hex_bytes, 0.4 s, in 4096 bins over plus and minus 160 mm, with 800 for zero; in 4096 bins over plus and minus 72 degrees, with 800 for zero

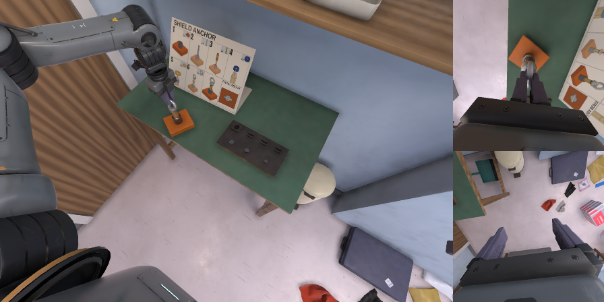R 524 436 -56, 0 100 2, 85 1 -53, 94. L -228 584 487, 0 100 -1, 57 1 82, 12. Base. Head 33 66. Camera 769, 0 91 41, 100 0 0

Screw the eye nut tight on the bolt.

8008008008008008000008098018067F3803D4BE2C800800800800800
